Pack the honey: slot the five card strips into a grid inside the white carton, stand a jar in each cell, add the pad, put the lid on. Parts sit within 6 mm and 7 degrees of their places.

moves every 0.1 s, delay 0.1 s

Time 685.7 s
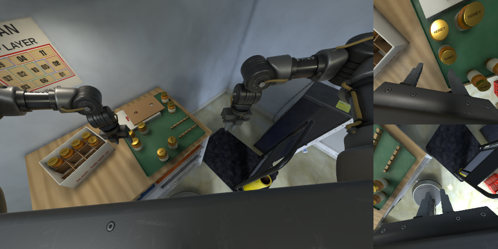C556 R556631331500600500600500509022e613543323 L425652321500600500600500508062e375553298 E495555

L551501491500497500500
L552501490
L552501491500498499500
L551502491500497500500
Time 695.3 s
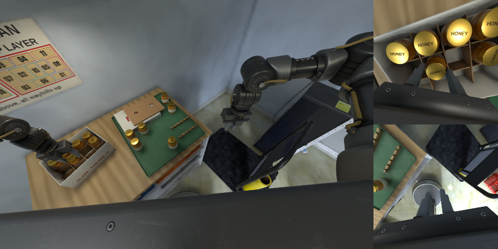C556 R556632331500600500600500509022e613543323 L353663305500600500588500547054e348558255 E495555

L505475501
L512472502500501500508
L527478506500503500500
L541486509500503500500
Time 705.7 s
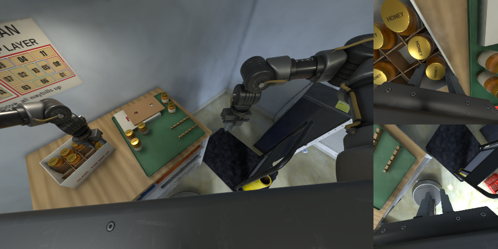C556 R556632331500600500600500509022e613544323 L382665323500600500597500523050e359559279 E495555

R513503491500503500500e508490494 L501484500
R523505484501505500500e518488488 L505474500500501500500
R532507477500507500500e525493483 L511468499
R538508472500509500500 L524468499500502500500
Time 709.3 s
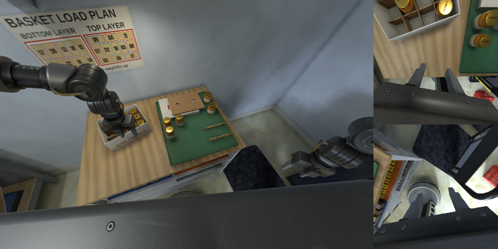C556 R622647284500600500590500457062e663557246 L436632321500600500600500508050e384537304 E495555

B500500583
B500500583
B500500584
L499500500500499500500 B500500581
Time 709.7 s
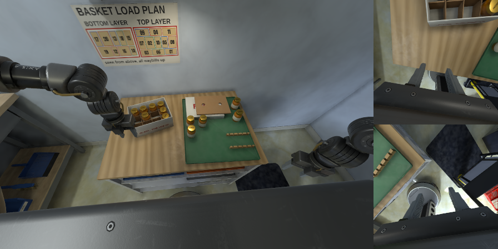C556 R622647284500600500590500457062e662557251 L436632321500600500600500508050e381537300 E495555

B501500580
B501500578
B500500573
B500500570
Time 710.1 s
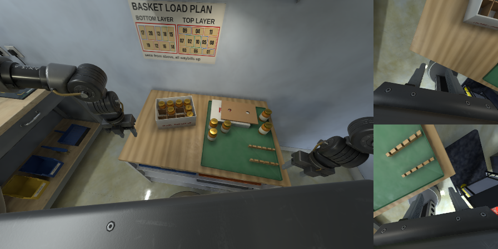C556 R622647284500600500590500457062e663557251 L436632321500600500600500509050e382537300 E495555

L501499499 B500500565
B500500560
B500500553
B500500546
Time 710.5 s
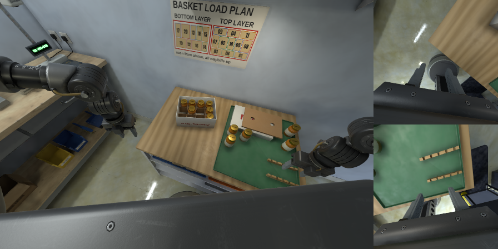C556 R622647284500600500590500457062e664557247 L436632321500600500600500509050e384537304 E495555

R500500499 B500500538
B500500531
R501500499 L501500500 B500500523
L501500500500501500500 B500500514
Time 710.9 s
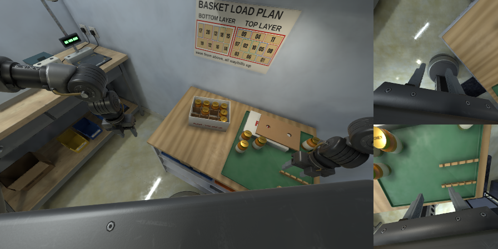C556 R622647284500600500590500457062e663557246 L436632321500600500600500509050e384537304 E495555

R501500499 L501500501 B500500507
hold
hold
R507500503
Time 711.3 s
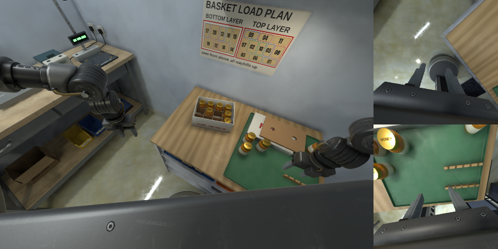C556 R622647284500600500590500457062e663557246 L437632321500600500600500508050e384537304 E495555

R515501506
R526503510500501500500
R536504514e501496491
R544504517500502500500
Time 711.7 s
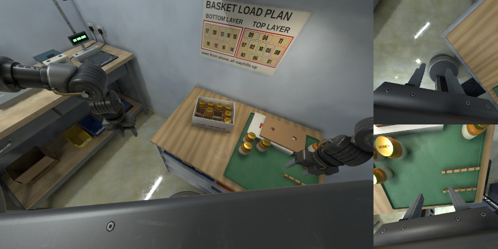C556 R631648287500600500590500457062e664557242 L437632321500600500600500508050e384537304 E495555

R547504519
R548503520
R547503519501501499500
R547504519501502499500
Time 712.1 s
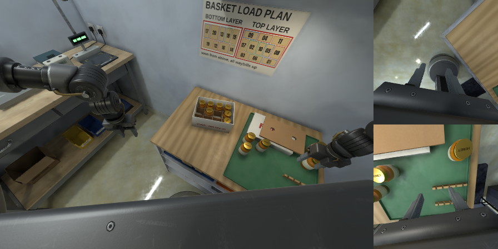C556 R648650295499600499589500455062e664556242 L437632321500600500600500508050e384537304 E495555

R548504519500502499500
R549504520
R547504521500501499500
R546504521
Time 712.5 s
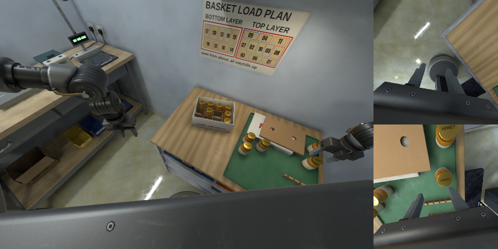C556 R671652304499600500588500453062e663555252 L437632321500600500600500508050e384537304 E495555

R546504519500502499500
R544504517
R540504516
R530503513500501499500
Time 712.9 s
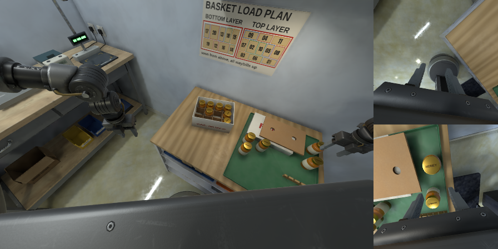C556 R688653311499600500587500451062e660557264 L437632321500600500600500508050e384537304 E495555

R519501509
R509500504
hold
hold
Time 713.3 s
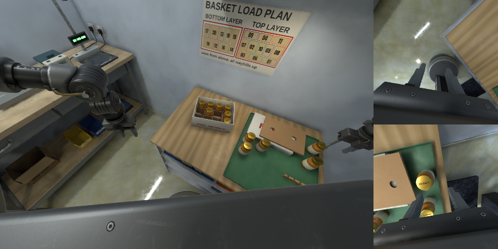C556 R698654315500600500587500450062e656560275 L437632321500600500600500508050e384537304 E495555

hold
R500500501
hold
R500500501
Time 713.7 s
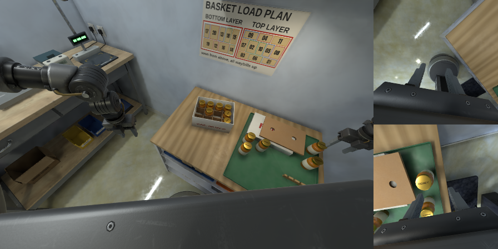C556 R698654315500600500587500450062e656560276 L437632321500600500600500508050e384537304 E495555

R498499505500499500500
R496500510501498500500
R493504516501496500500
R492509519500496500500
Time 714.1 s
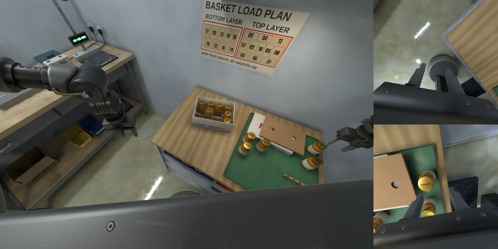C556 R697654318500600500588500452062e655561279 L437632321500600500600500508050e384537304 E495555

R494516516500497500500
R497521508
R499520503e494512508
R500515500500500500500e496509505
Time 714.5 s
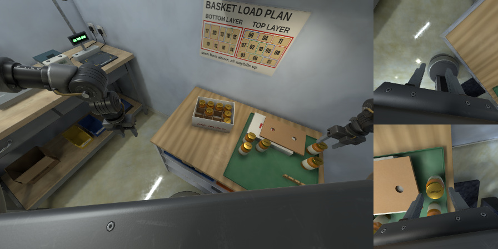C556 R695660323500600500590500456062e651565284 L437633321500600500600500508050e384537304 E495555

R500508499e499505503
hold
hold
R500499501500500500472
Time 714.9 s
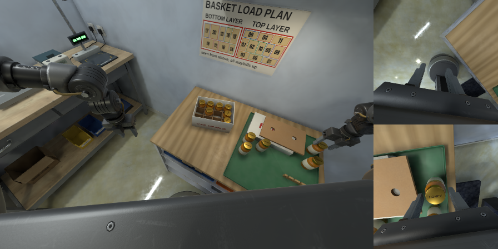C556 R694664323500600500590500456062e650567286 L437632321500600500600500508050e384537304 E495555

hold
hold
hold
hold
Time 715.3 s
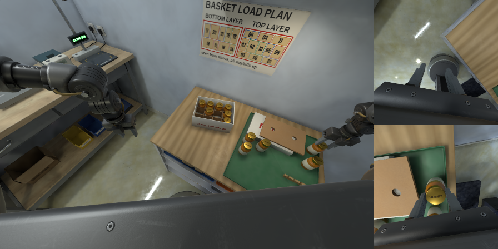C556 R695664324500600500590500456045e650567286 L437632321500600500600500508050e384537304 E495555

R500500499
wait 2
R500492499
R500481499
R500466500
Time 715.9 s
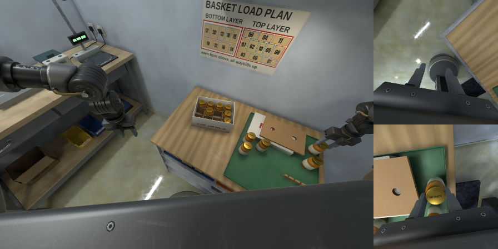C556 R694661323500600500590500456045e651564285 L436632321500600500600500508050e384537304 E495555

R498454500
R493449502
R486453506500499500500
R472464513500498500500
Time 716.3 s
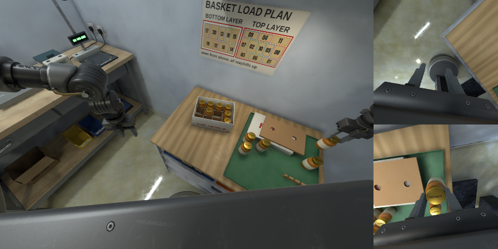C556 R693643324500600500590500456045e654555281 L437632321500600500600500508050e384537304 E495555

R459477518
R451488522500498501500
R448495524500497501500
R448498524
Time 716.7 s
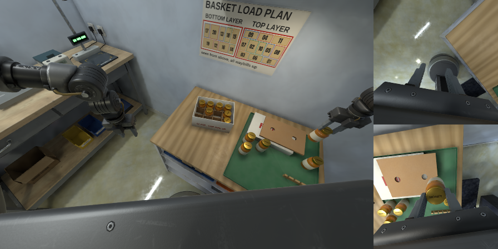C556 R676635332500600500591500458045e656550277 L436632321500600500600500508050e384537304 E495555

R448498523500498500500
R448499523500498500500e491494518
R447499523500497501500
R448498523500497501500
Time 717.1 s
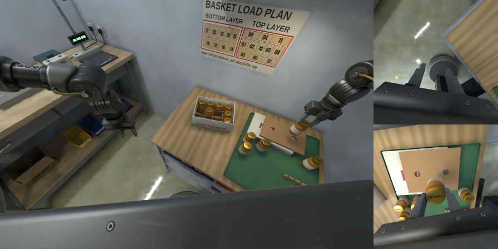C556 R654635342501600500592499461045e653548283 L436632321500600500600500508050e384537304 E495555

R447498523e483494527
R447499523500498500500e480490529
R448499523500497500500
R449498523500497500500 L499500499
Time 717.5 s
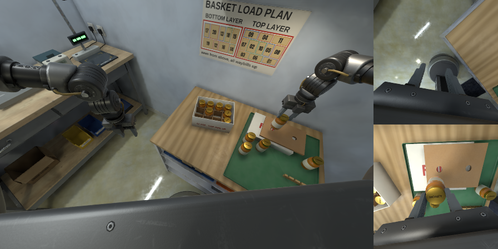C556 R631635352500600500594500465045e645545295 L436632321500600500600500508050e384537304 E495555

R448498523
R449498523501498501500
R449498523501497501500
R448499523500497500500e465498530
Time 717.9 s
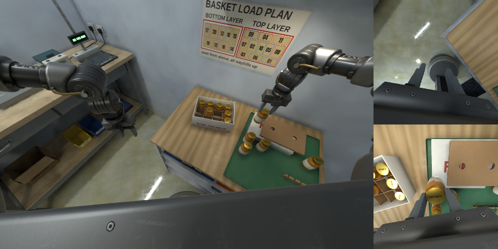C556 R607634363500600500595500469045e631545311 L436631321500600500600500508050e384537304 E495555

R448499522e458491531
R449499522500498500500e457493528
R450498523501497500500e457498525 L500500500
R449498522500497500500e453502524 L500499500
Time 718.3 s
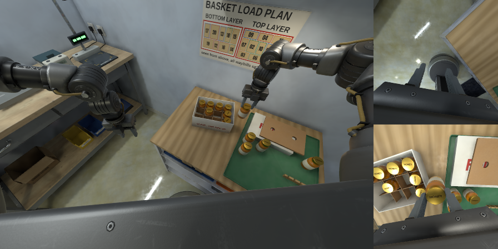C556 R585635373500600500596500472045e613544323 L437632321500600500600500508050e384537304 E495555

R449498523500498500500e450502522
R451498521501498500500
R457498518501498500500
R468499514 L500500499
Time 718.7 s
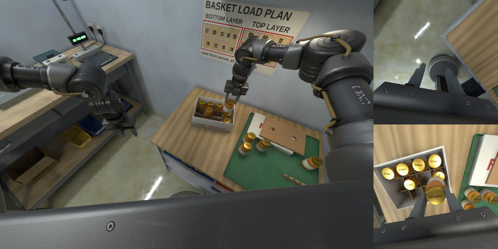C556 R566635381500600500597500475045e597545329 L437632321500600500600500508050e384537304 E495555

R478499510500499500500
R490499505
hold
hold
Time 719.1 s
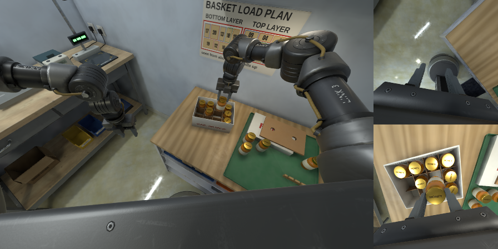C556 R558635385500600500597500476045e585546332 L437632321500600500600500508050e384537304 E495555

R500498499 L500500499
hold
hold
R499506500
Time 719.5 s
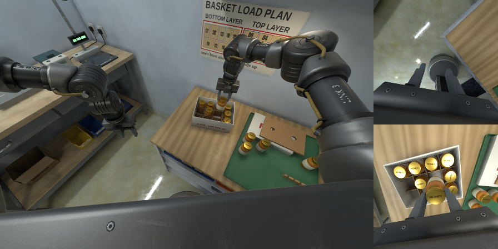C556 R558635384500600500597500476045e585546332 L437632321500600500600500508050e384537304 E495555

R500514501
R500523501
R500527501
R500528500
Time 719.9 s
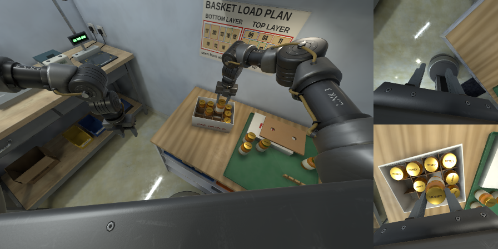C556 R558644385500600500597500476045e582552333 L436632321500600500600500508050e384537304 E495555

R500526500
R500525500
R500524500
R500524500
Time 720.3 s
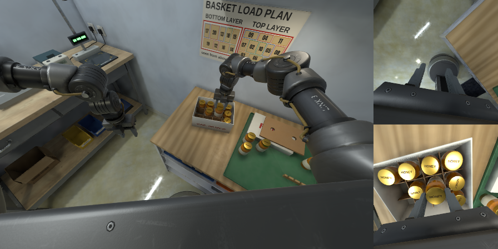C556 R558656385500600500597500476045e579561333 L437632321500600500600500508050e384537304 E495555

R500523500
R500517499
R499510500
R500504499
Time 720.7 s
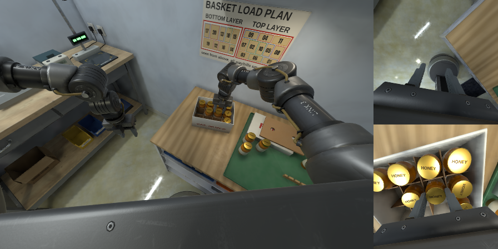C556 R558664385500600500597500476045e577566333 L437632321500600500600500508050e384537304 E495555

hold
R500500500
hold
hold
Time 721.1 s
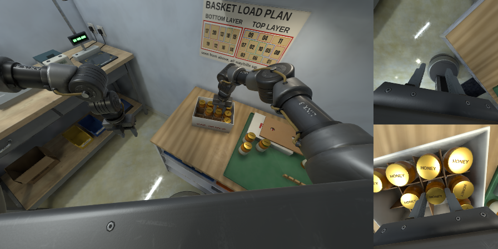C556 R558664385500600500597500476045e576567333 L437632321500600500600500508050e384537304 E495555

R500501500500500500510
R500501500500500500509
hold
hold
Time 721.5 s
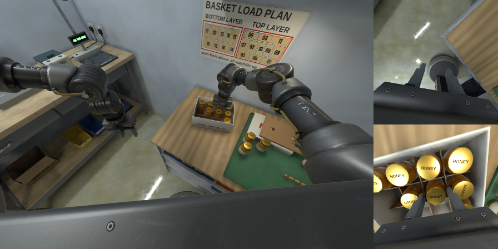C556 R558664385500600500597500476054e576567333 L437632321500600500600500508050e384537304 E495555

hold
hold
R501491499
R501482499
R504475497501499500500
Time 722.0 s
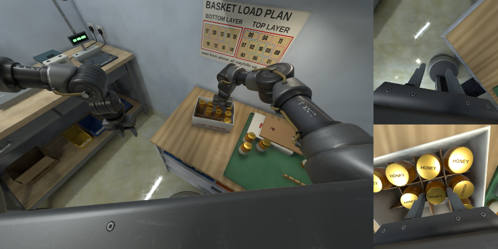C556 R558662385500600500597500476054e578564333 L437632321500600500600500508050e384537304 E495555

R508473492501498500508
R519478482502495500500
R528487472503492501500e558481488
R535495466504491501500e562485481
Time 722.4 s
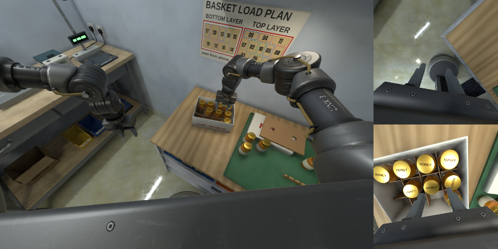C556 R564653380500600503598500481054e597555330 L437632321501600500600499508050e384537304 E495555

R539499463505490500500
R538501462505490500500
R537502462504490501500
R537502463504490501500
